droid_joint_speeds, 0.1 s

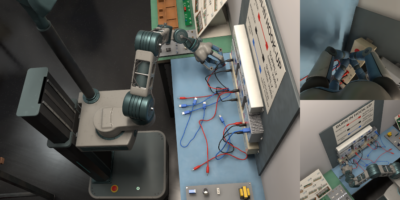R joints -3 -71 47 92 62 25 73, 601 311 94, 76 -25 -60, 45 -46 76, 5, tips 0 -14 153, 10 0 151, 0 10 152, -12 0 153. Torso joints 528. Base. Camera 469 -579 1377, -15 48 -87, 99 3 -16

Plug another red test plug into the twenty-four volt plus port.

[-0.12, 0.28, 0.03, -0.27, -0.01, 0.29, -0.12, 1.00, 0.000, 0.000, 0.000, 0.000, 0.000, 0.000, 0.000, 0.000, 0.000, 0.000, 0.000, 0.000, 0.000, 0.000, 0.000, 0.00]
